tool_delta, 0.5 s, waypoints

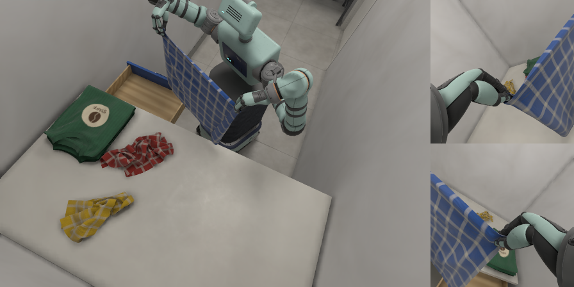R -143 661 803, 4 94 -33, -58 -25 -78, 0, tips 12 35 105, 18 39 105, 4 37 104. L 146 658 466, -33 94 8, 90 28 34, 0, tips 14 -37 104, 18 -43 105, 4 -41 105. Base. Camera 1898, 9 89 45, 99 -10 0

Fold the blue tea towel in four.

R498497499498497501500t507537477i495476484m501490493 L498505502497502499500t505464476i498524486m500512493 B500500500
